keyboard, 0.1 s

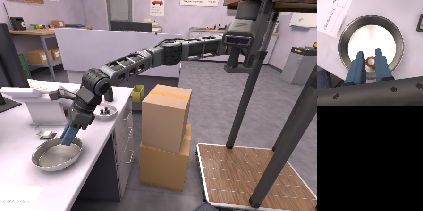R -298 375 422, -48 83 -29, -50 1 86, 21. Camera 452, 2 48 88, 100 -4 0

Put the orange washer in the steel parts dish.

> a1 f7 s1 x8
